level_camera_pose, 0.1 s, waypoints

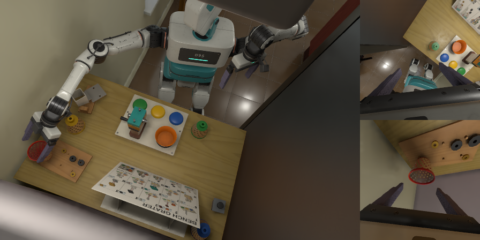R -498 1026 287, -53 71 -46, 66 1 -75, 113. L 349 812 567, 0 100 0, -89 0 -46, 128. Base. Camera 1171, 12 91 40, 99 -13 0
R375756322447571454566501425113 L587703392500600500411500454128 B500500500

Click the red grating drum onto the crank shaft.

R375758322447571453566500425113
